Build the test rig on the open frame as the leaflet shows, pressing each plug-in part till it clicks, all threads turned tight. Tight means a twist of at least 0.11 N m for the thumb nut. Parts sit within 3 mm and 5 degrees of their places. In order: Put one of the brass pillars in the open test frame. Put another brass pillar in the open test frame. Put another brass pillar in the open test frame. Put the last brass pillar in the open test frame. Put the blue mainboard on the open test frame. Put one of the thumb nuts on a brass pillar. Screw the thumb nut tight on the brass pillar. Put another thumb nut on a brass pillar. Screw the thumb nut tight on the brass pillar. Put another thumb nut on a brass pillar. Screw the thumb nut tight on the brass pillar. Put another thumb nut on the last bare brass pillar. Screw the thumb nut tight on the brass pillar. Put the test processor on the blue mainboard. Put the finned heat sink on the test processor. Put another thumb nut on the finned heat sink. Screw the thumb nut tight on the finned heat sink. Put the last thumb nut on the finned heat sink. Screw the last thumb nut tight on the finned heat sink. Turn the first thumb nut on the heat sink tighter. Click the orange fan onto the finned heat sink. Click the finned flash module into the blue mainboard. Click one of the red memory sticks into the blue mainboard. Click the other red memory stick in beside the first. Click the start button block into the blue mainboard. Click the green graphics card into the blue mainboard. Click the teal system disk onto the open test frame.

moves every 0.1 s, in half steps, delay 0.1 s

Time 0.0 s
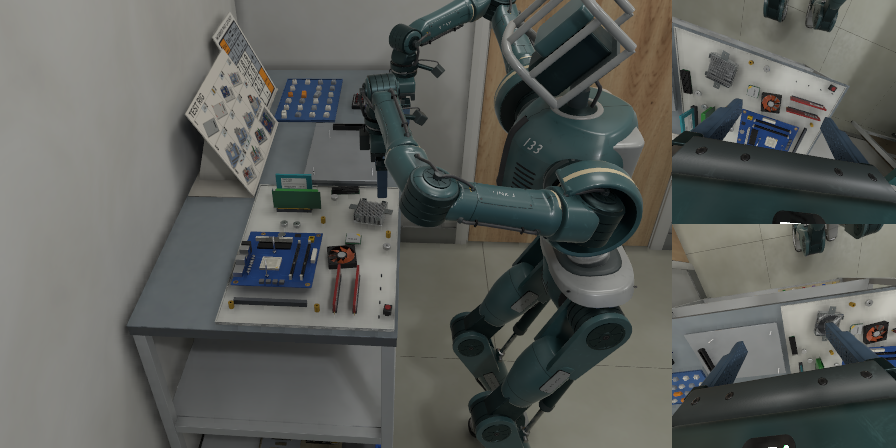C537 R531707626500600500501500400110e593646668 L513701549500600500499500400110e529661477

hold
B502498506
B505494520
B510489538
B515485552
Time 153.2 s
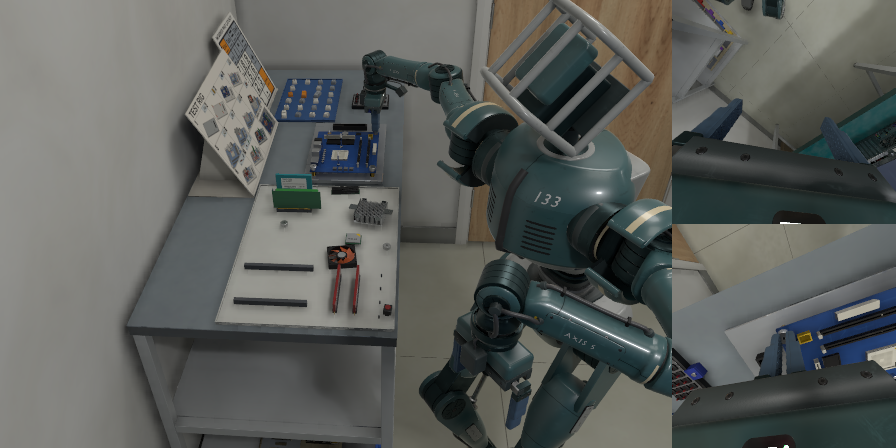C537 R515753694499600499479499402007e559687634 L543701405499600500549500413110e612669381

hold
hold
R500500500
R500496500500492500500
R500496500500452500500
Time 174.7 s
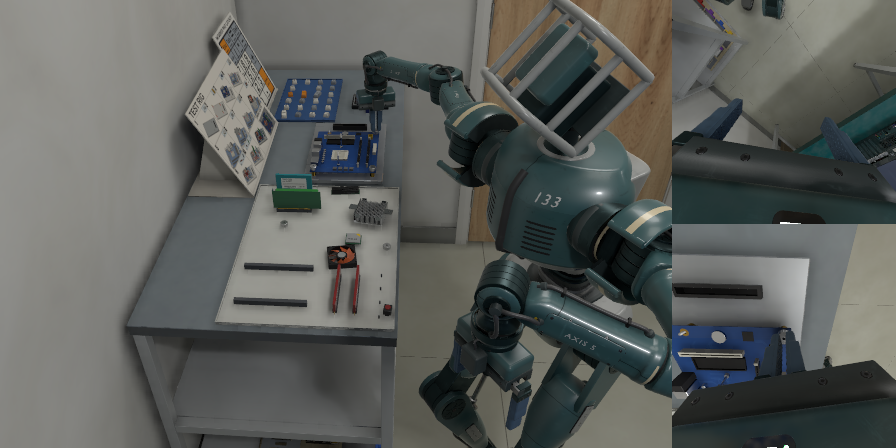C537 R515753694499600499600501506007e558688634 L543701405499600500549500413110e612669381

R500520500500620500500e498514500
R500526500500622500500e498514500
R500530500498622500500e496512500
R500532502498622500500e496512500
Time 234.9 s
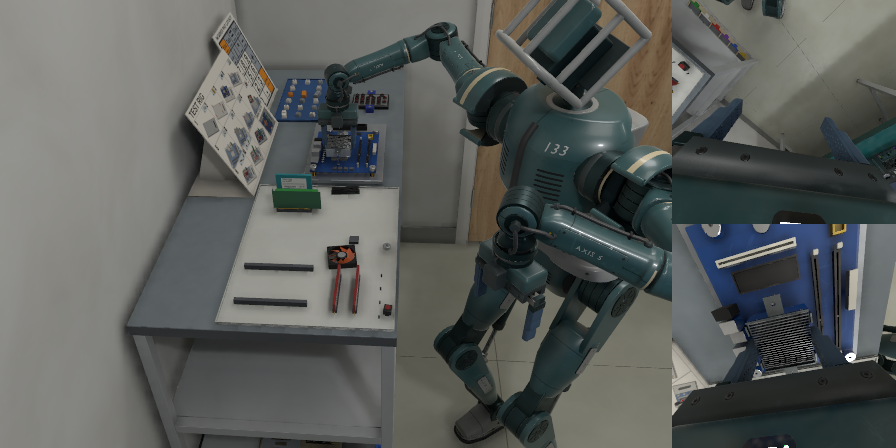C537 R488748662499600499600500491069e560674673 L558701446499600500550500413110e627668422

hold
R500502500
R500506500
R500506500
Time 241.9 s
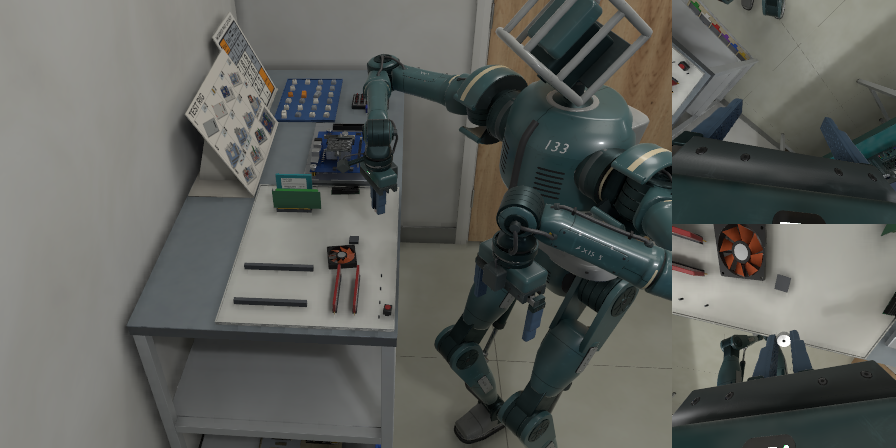C537 R512739578500600499454501589018e520686650 L558701446499600500550500413110e627668422

R460484612502414500500
R458496610502414500500
R458500610502412500500
R460500610502412500500e570486534
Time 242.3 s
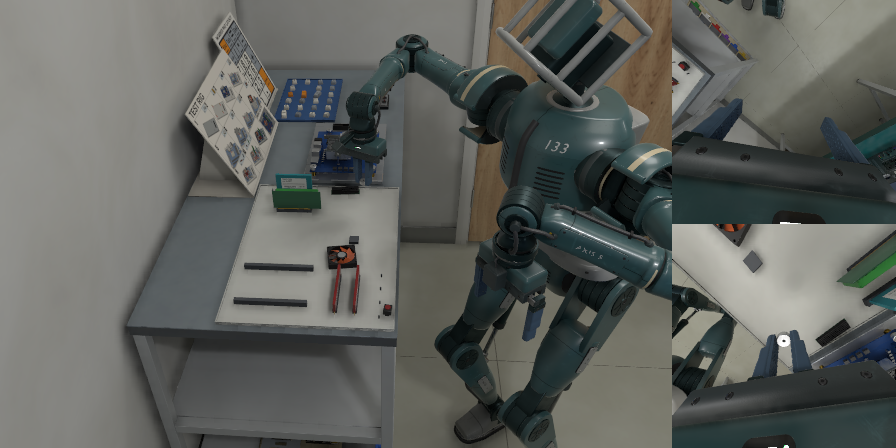C537 R503736601501600500411501545018e539679665 L558701446499600500550500413110e627668422

R460500612500410500500e563494527
R460500610500410500500
R462500610500410500500
R464500610502412500500
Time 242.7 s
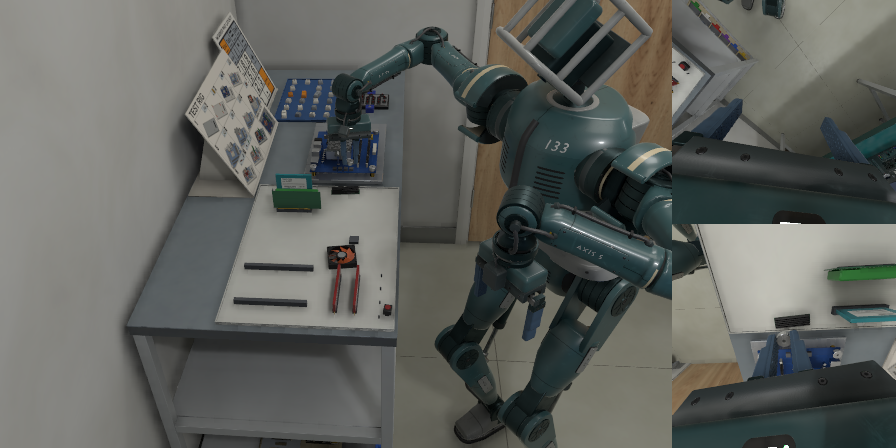C537 R495736625500600499402500482018e553676671 L558701446499600500550500413110e627667422

R466500606500414500500
R471502590500426500500
R478506567500444502500
R486512541502464502500
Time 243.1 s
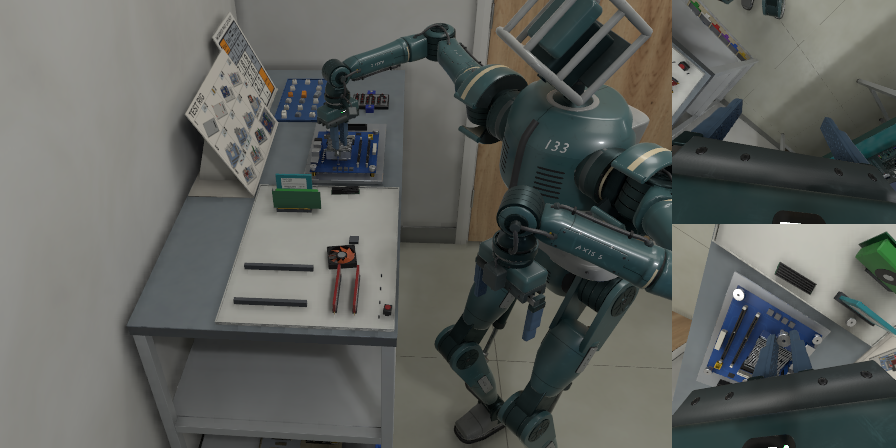C537 R488736646500600499426499432018e558675672 L558701446499600500550500413110e627667422

R495518520502482500500
R498518506
R500510502500498500500
hold
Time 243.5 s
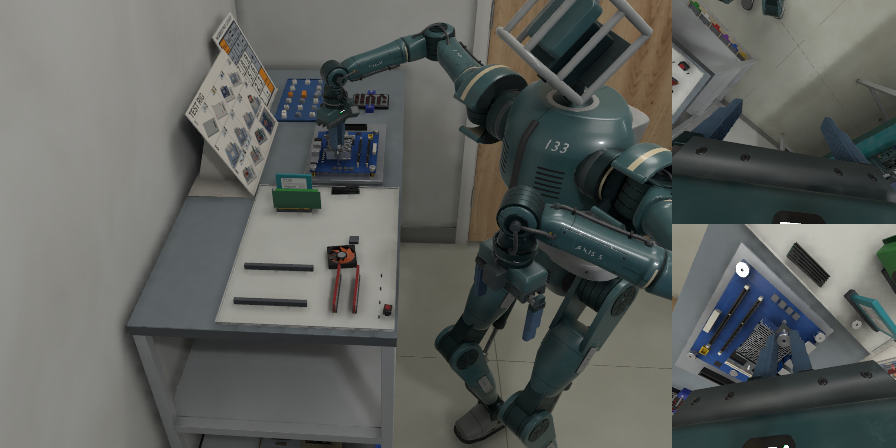C537 R487740650500600500435500424018e558674672 L558701446499600500550500413110e627667422

R500500498
hold
hold
hold
R500504500e498510500
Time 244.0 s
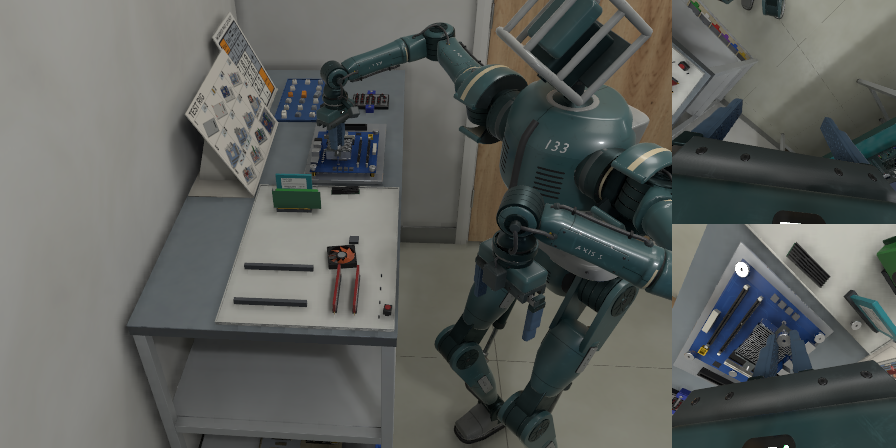C537 R487740650500600499435499424018e558674672 L558701446499600500550500413110e627667422

R500508500e498510500
R500510500e500502500
R500510500
R500510500
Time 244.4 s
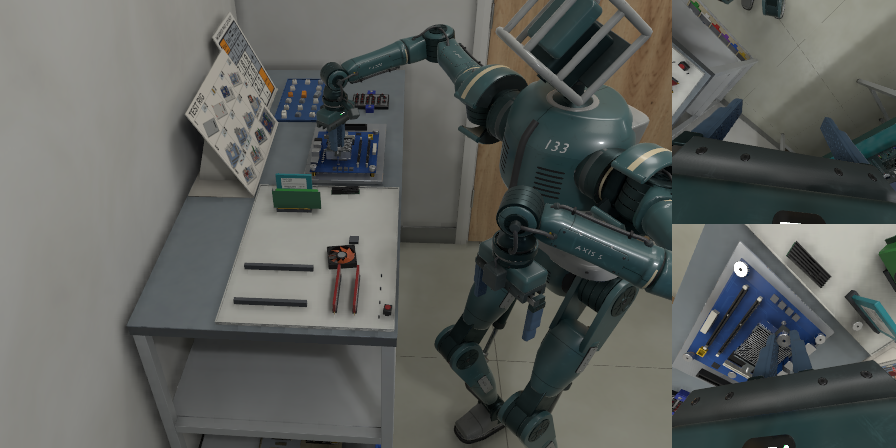C537 R487741650500600499435499424018e558675672 L558701446499600500550500413110e627668422

R500508500
R500510500
R500512500
hold
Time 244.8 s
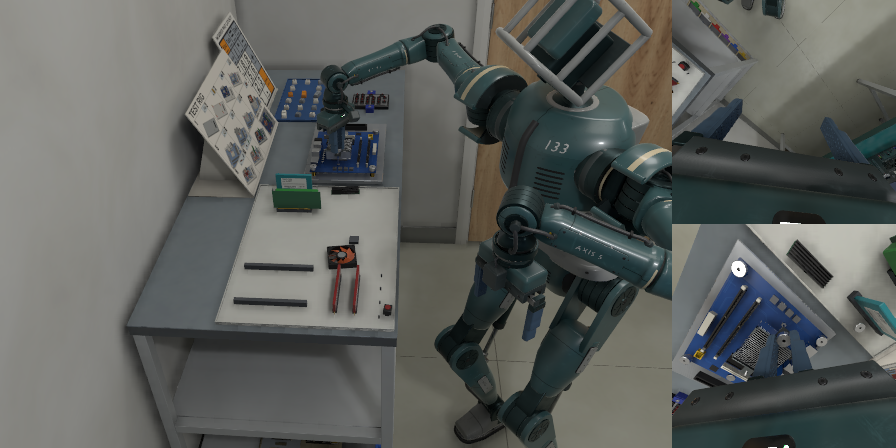C537 R487743650500600499435499424018e557675672 L558701446499600500550500413110e627668422

hold
hold
R500504500500548500500
R500504500500596500500
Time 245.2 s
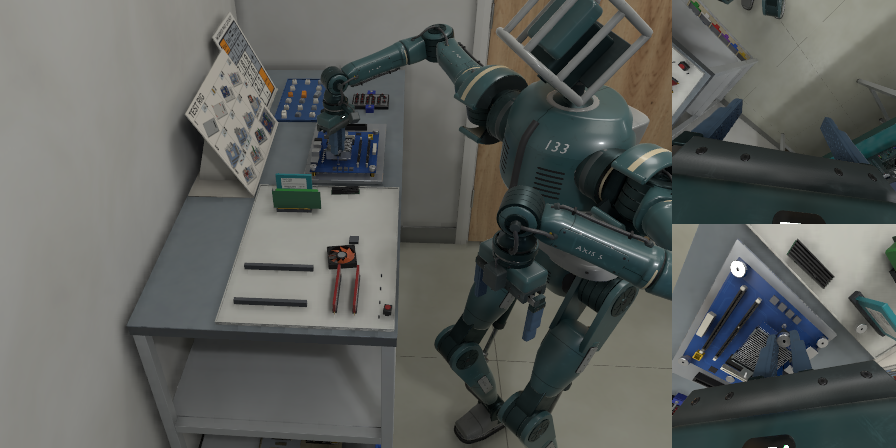C537 R487744650500600499433500426017e557675672 L558701446499600500550500413110e627668422

R500504500500618500500e500500500
R500504500500618502500
R500504500500618502500
R500502500500620500500e498504500
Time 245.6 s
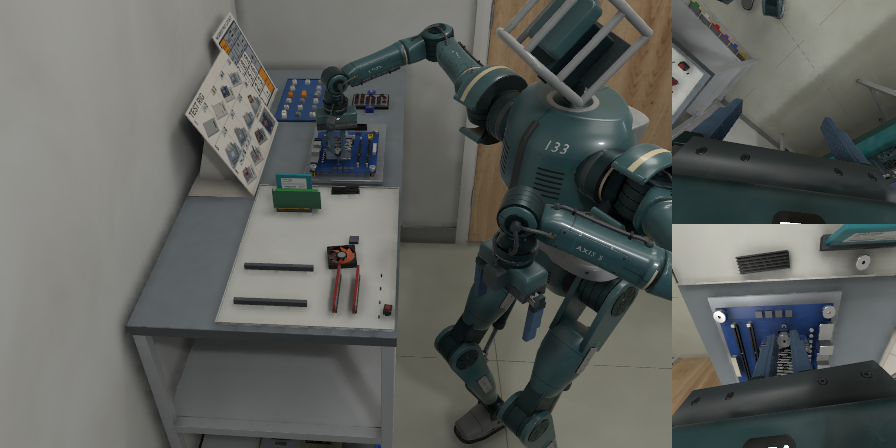C537 R487744650500600499401500490017e557675672 L558701446499600500550500413110e627668422

R500502500500620500500
R500502500500620502500
R500502500500620502500
R500502500500618500500e500502500
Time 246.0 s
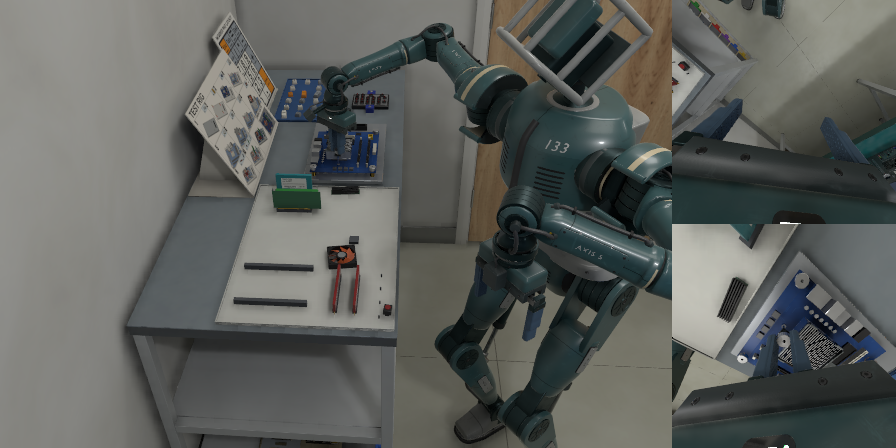C537 R487744650500600499428500569017e557675672 L558701446499600500550500413110e627667422

R502502498500618500500
R502502498500618500500
R502502498500618500500
R502502498500618500500e498504500
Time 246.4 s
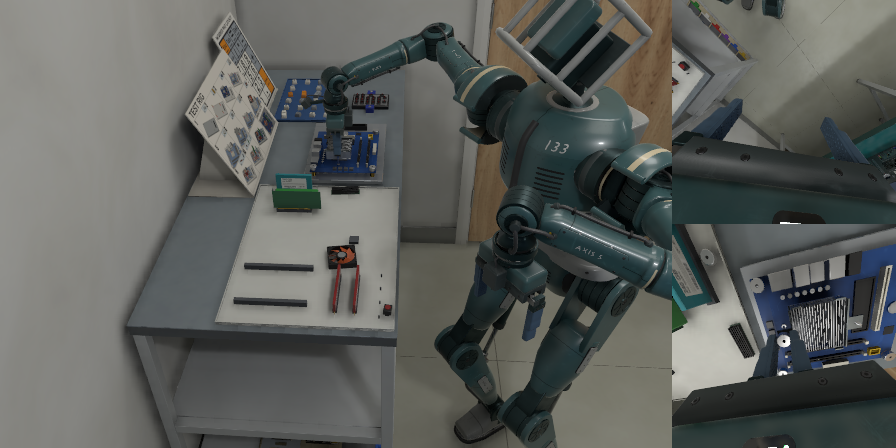C537 R487744650500600500517501599017e557674672 L558701446499600500550500413110e627668422

R502502498500620500500
R500502498498620500500
R500502498498618500500
R500502498500618500500e500502500
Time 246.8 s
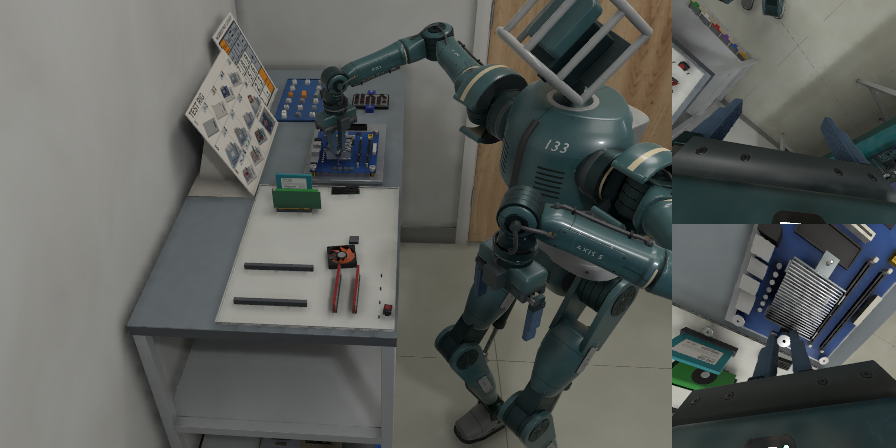C537 R487744650500600499586500551017e557674672 L558701446499600500550500413110e627667422

R500502498500618502500
R500502498500618502500
R500502498500618500500
R500502498498610500500e498504500
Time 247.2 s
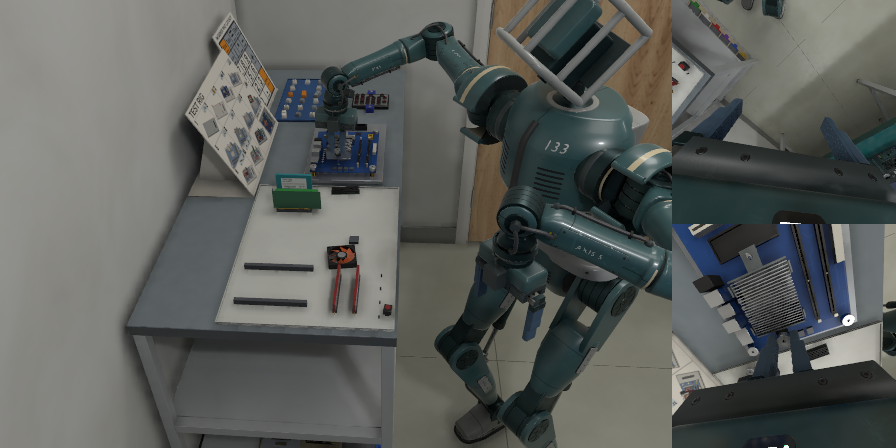C537 R487744650500600500595500468017e557674672 L558701446499600500550500413110e627668422

R500502498500570502500
R500502498500528502500
hold
hold
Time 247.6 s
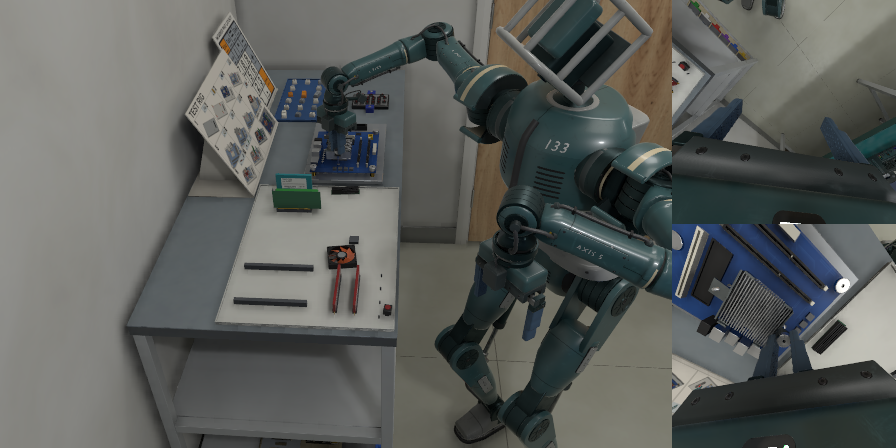C537 R487744650500600500572500431017e557674672 L558701446499600500550500413110e627667422

R500502498500498500510
R500502498500498500508
hold
hold
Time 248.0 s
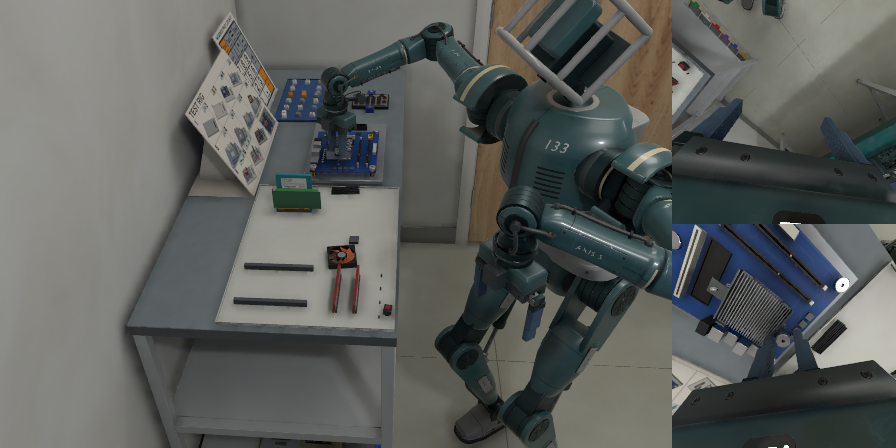C537 R487744649500600500573500431025e557674672 L558701446499600500550500413110e627667422

R500500500500492500500
R500500500500454500500
R500500500500412500500
R500500500500390500500e500504500
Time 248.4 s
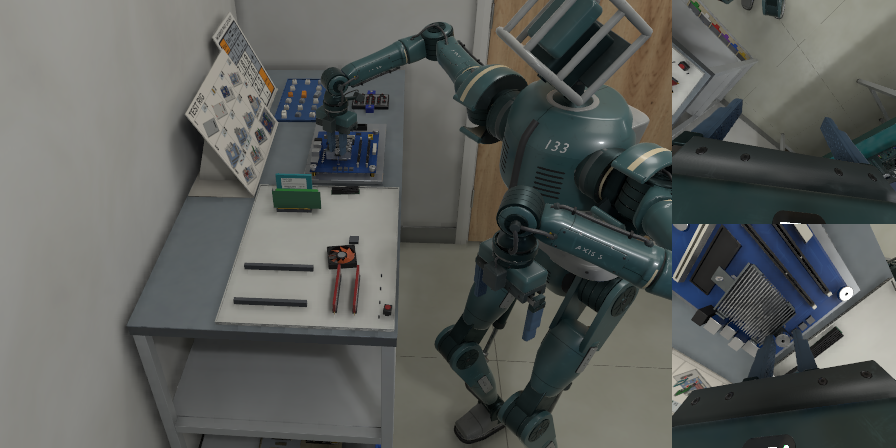C537 R487744649500600500586500449025e557674672 L558701446499600500550500413110e627667422

R500500500500388500500
R500500500500386500500
R500498502500386500500
R500498500500386500500e498506500
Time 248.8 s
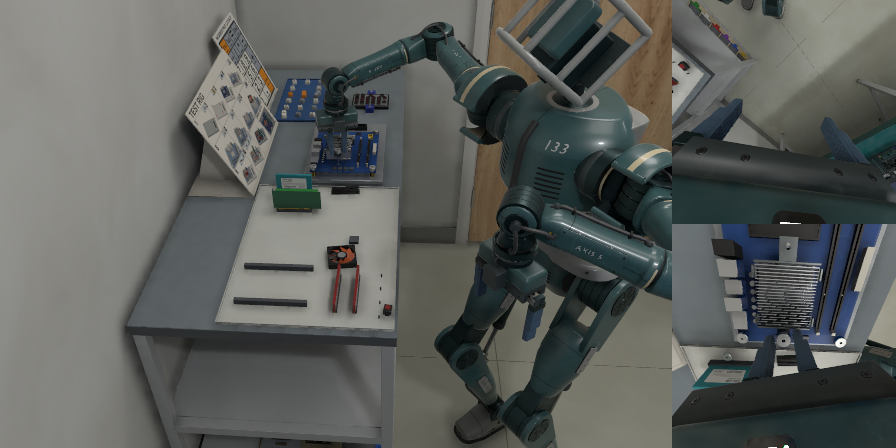C537 R487744649499600499596501529025e557674672 L558701446499600500550500413110e627668422

R500500500502388498500
R500502500500386500500
R500502500500386500500
R500500500500386500500e500504500
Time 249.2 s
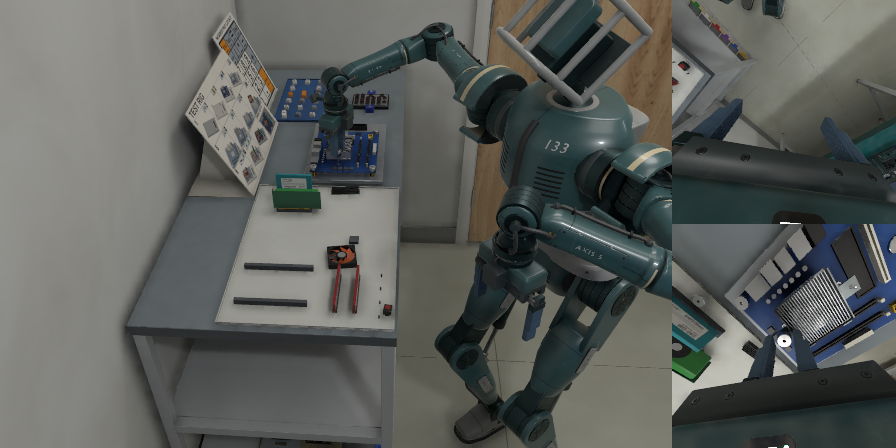C537 R487744649500600499552501585025e557674672 L558701446499600500550500413110e627667422

R500500500500386500500
R500500500500388500500
R500500500500386500500e498504500
R500500500500386500500
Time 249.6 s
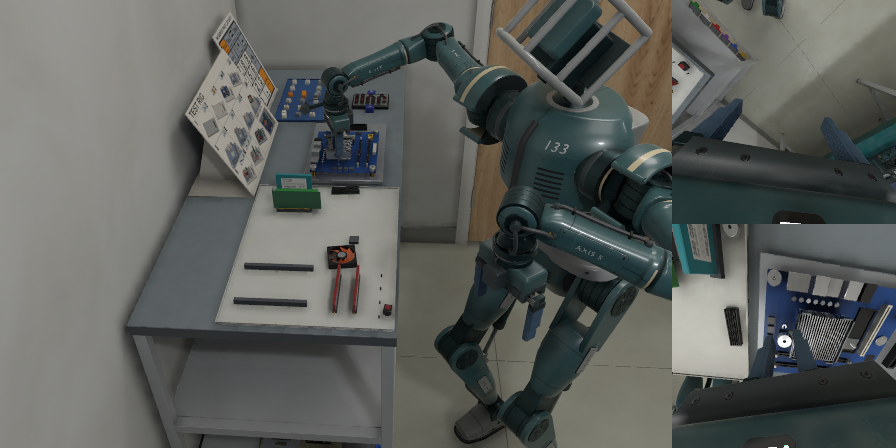C537 R487744649500600499462501593025e557674672 L558701446499600500550500413110e627668422

R498500500500386500500
R500500500500386500500
R500500500500388500500e500504500
R500500500500388500500
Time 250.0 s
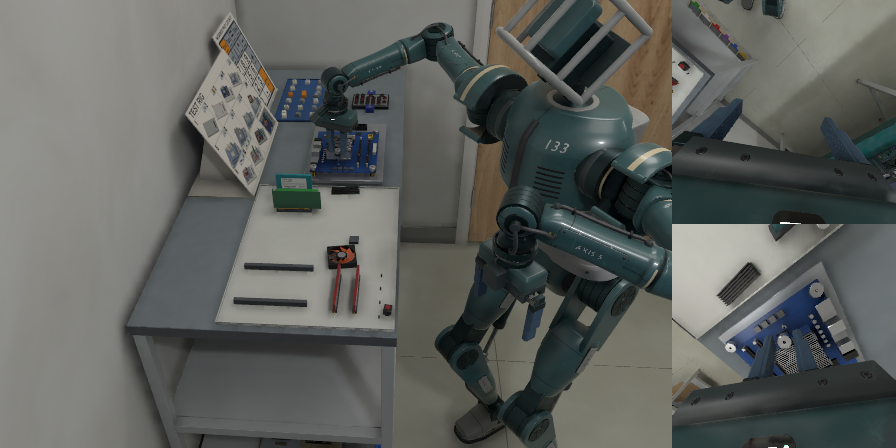C537 R487744649500600499410500544025e557674672 L558701446499600500550500413110e627667422

R500500500502386500500
R500500500502386500500e498504500
R500500500500386500500
R500500500500386498500
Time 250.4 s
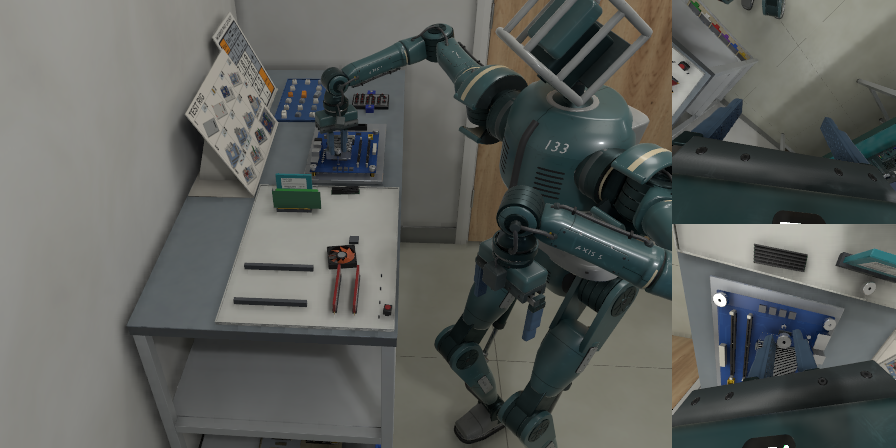C537 R487744649499600500407499463025e557675672 L558701446499600500550500413110e627667422

R502500500500388498500
R500500500500386500500e500504500
R500500502500394500487
R500500500500432500500
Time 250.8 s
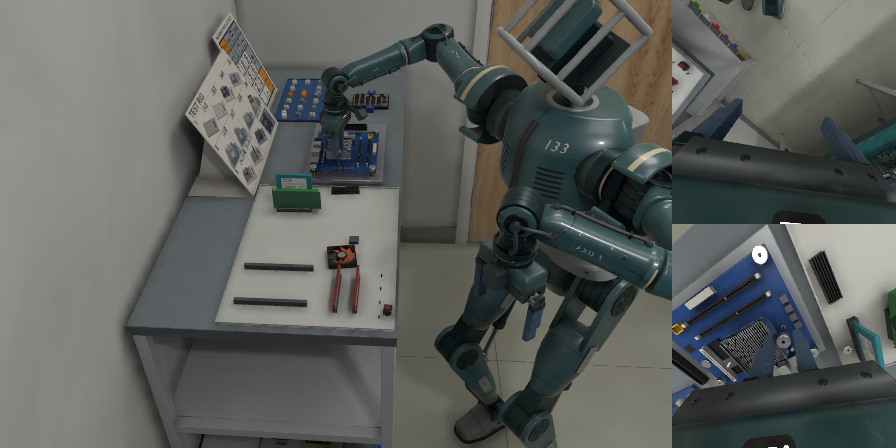C537 R487744650499600499474499403025e557675672 L558701446499600500550500413110e627668422

hold
R500500498500496500500
R500500498500508500500
R500500498500550500500
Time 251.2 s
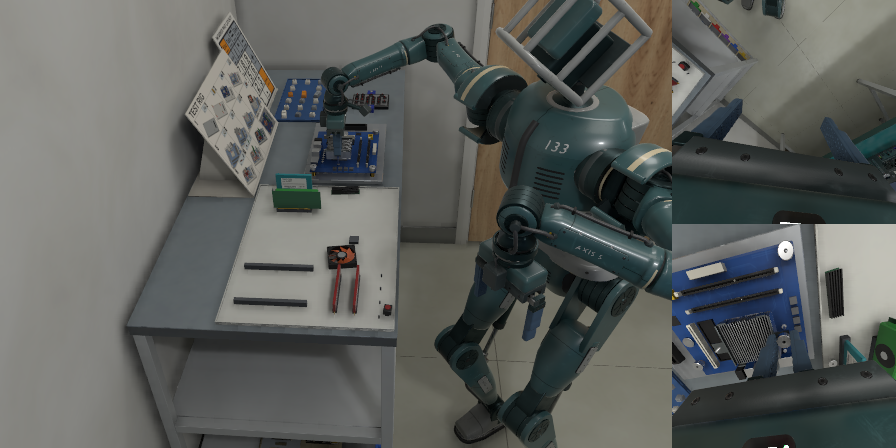C537 R487744650500600499493499400018e558675672 L558701446499600500550500413110e627668422

R500500498500596500490e498506500
R500500498500618500500
R500500500500622500500
R500500500500622500500
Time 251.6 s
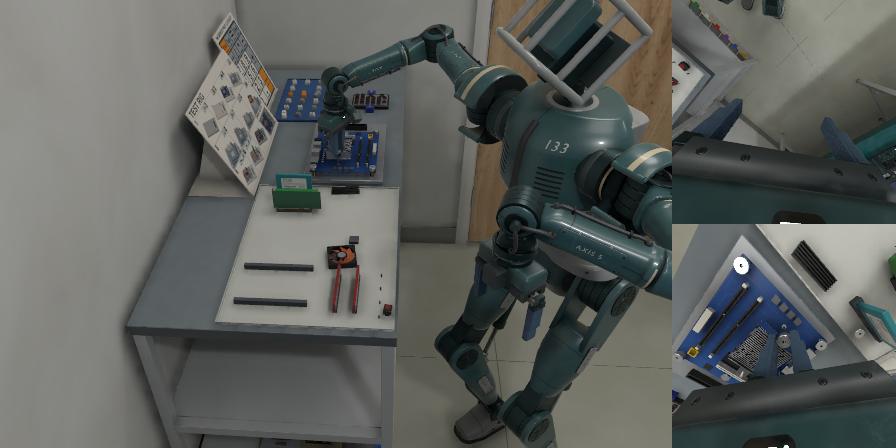C537 R487744650500600499432499427018e557676672 L558701446499600500550500413110e627667422

R500500500500622500500e500500500
R500500500500624500500
R500500500500622500500
R500500500500622502500e500500500
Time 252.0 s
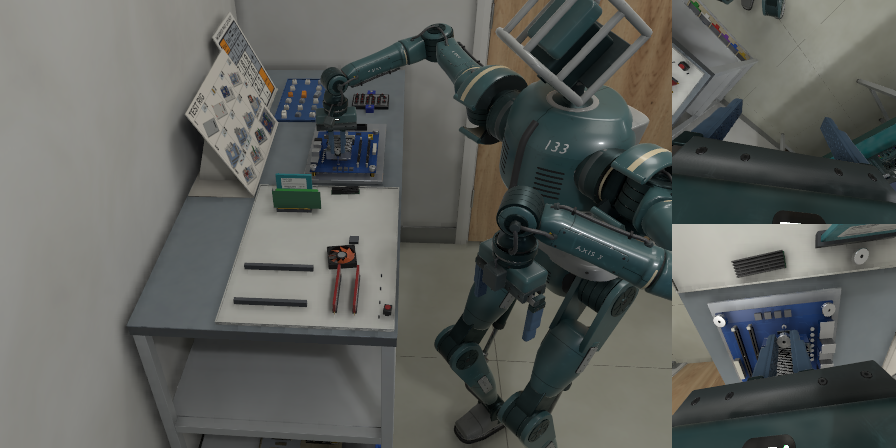C537 R487744650500600499400500508018e557675672 L558701446499600500550500413110e627668422

R500500500500624502500
R500500500500624500500
R500500500500624500500e500500500
R502500500500622500500
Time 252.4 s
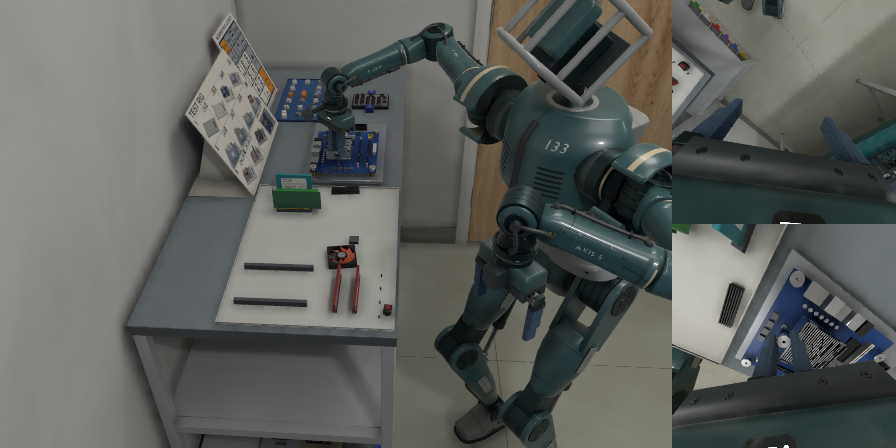C537 R487744650500600499444501583018e557674672 L558701446499600500550500413110e627668422

R502500500500622500500
R502500498500624500500e504502502
R502500498500624500500
R502500498500622500500
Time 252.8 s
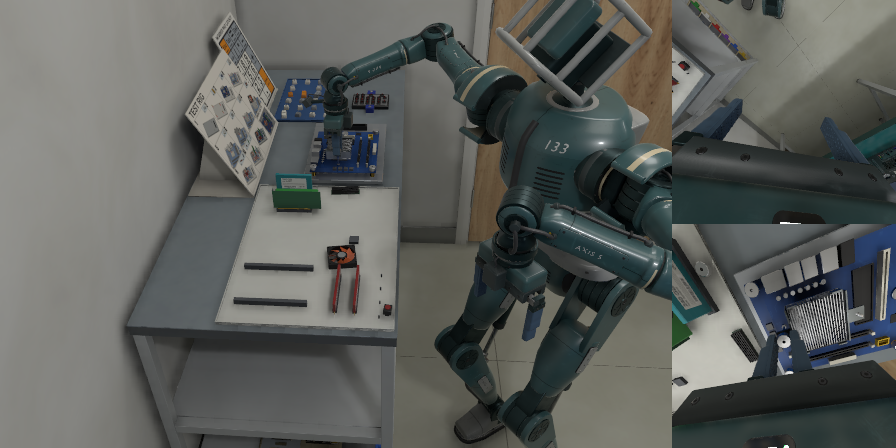C537 R487744650500600499530501595018e557674672 L558701446499600500550500413110e627668422

R502500498500622500500
R502500498500624500500e500502500
R502500498500622500500
R500500498500622500500
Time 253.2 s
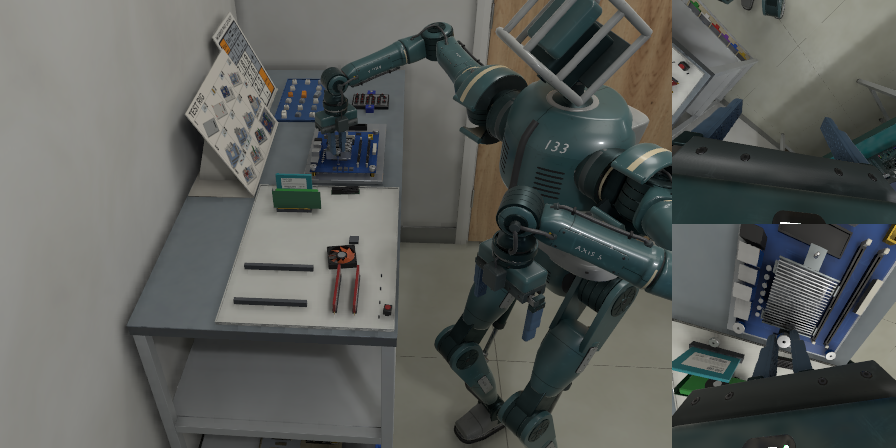C537 R487744650500600500589500546018e557674672 L558701446499600500550500413110e627668422

R500500498500622500500e500498500
R500500498500624502500
R500500498500614502500
R500500498500572502500e500500500
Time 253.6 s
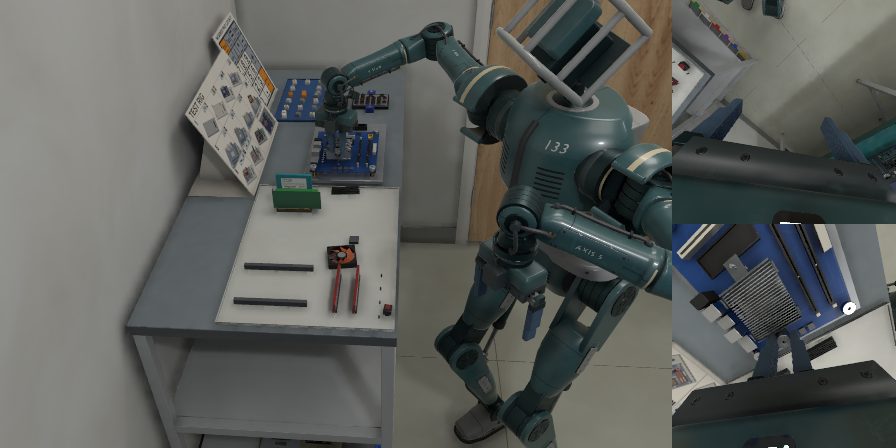C537 R487744650500600500587500450018e557674672 L558701446499600500550500413110e627668422

R500500498500528500500
hold
hold
R500500498500498500510
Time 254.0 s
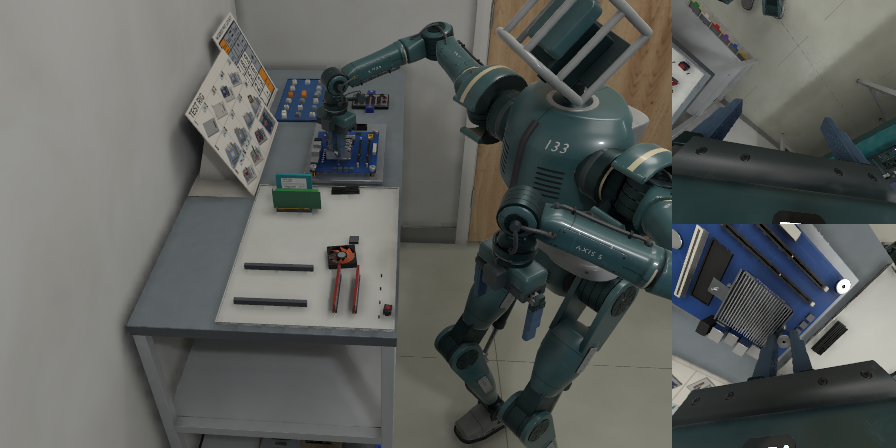C537 R487744650500600500573500432018e557674672 L558701446499600500550500413110e627668422

R500500498500498500508
hold
hold
R500500500500492500500
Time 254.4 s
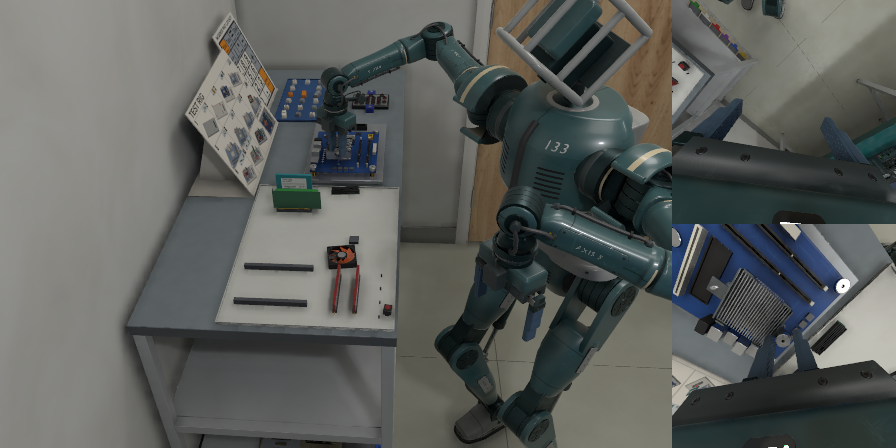C537 R487744649500600500574500433026e557674672 L558701446499600500550500413110e627668422

R500500500500450500500
R500500500500404500500e504506502
R500500502500382500500
R500498502500378500500
